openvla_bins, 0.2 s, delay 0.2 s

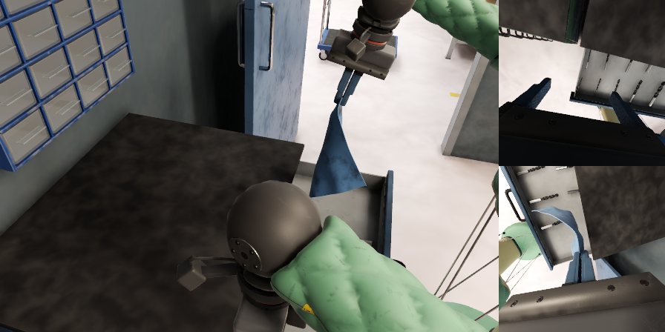R 185 -137 788, -22 71 67, -93 -36 8, 2. L 21 219 495, 0 78 63, 29 -60 74, 110. Camera 755, 1 -78 -63

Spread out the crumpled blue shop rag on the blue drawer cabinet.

125 156 152 128 128 128 0 127 128 129 128 128 128 255
